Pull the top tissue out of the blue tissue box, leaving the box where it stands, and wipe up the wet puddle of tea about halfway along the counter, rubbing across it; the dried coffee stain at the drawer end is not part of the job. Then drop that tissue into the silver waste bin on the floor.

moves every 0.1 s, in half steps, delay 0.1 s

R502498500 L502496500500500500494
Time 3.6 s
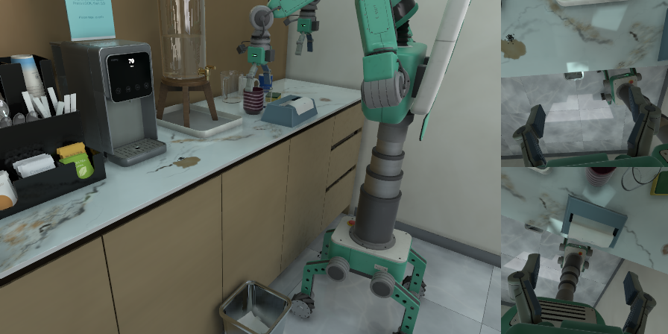C525 R556551634500600500548500588116e631483672 L508569551500600500548500588116e585478554

R511498511 L509500511500506500500e499498494
R523498529 L517504526500514500488e502492484
R539496550 L528506543500524500500e503488474
R549496568 L536508560500532500482e505488472
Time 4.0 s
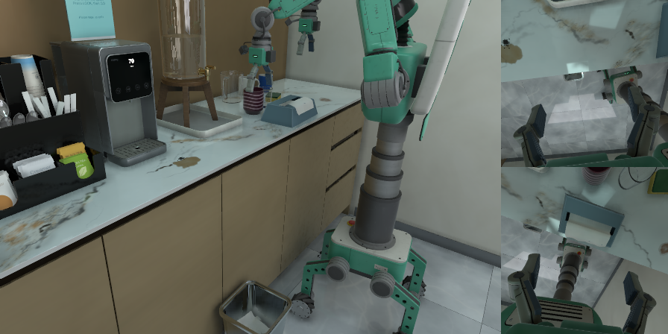C525 R559552638500600500548500588116e633482674 L510570555500600500554500584108e586477552

R556496576 L541510569500536500500e503492476
R560498581 L541510571500536500493e498494480
R560498581 L541512571502536500500e492494481
R558498581 L541512569502538500493e488496485
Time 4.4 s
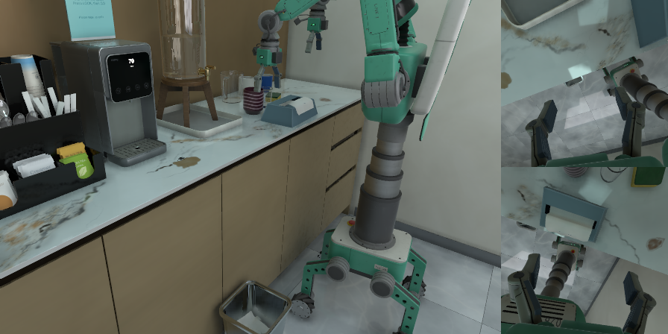C525 R570552655500600500548500588116e646483685 L518573569500600499574500567089e587475547

R558496579e562522557 L541512569502538500500e486500497
R558496577e559538569 L539512568500538500494e480502498
R556498574e552550576 L539512568500536500500e478504502
R551498572e549554570 L539514567502536500493e477508506
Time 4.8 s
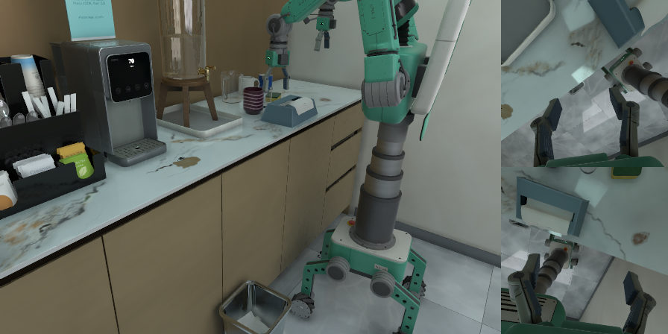C525 R582551672500600500548500588116e660488699 L526576585500600499590501544076e585475545

R542498559e538550554 L539514567502538500500e477510512
R532496542e526544543 L539512567502538498493e467512511
R520496522e511530527 L537512564500536498500e466512515
L535514564502536500493e470514521
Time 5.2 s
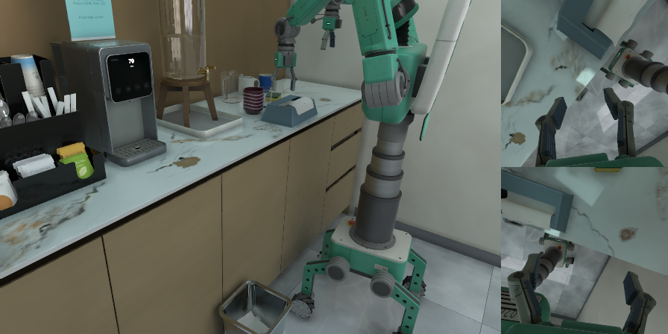C525 R590552684500600500548501588116e670499711 L534580600500600500598500518062e581477547

L537514564502538500500e473518527
L539514565502538498493e465522526
L539512565500538498500e465524530
R500496498 L539512567500536500493e476524538
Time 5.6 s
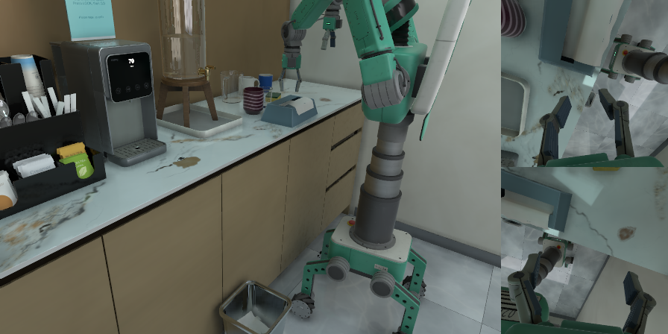C525 R591552684500600500548500588116e670500713 L542583615500600500599500490047e575480551

L539514567502536500500e476528540
L541514567502538500494e470532539
L537512564502536500500e475534542
L536512560502534500497
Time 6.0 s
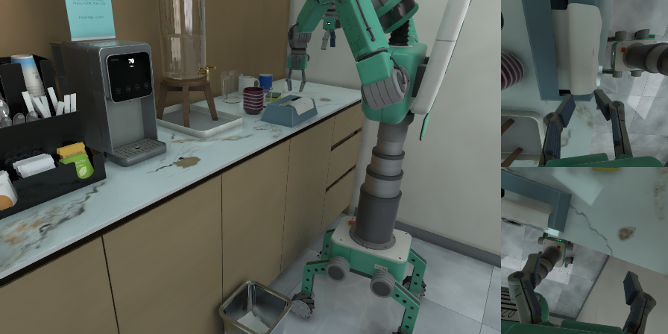C525 R591552685500600500548500588116e670500713 L550586630500600499593500463034e570485559

L531510552502530500500
L524506539500524500500
L516502522500514498500e484520518
hold
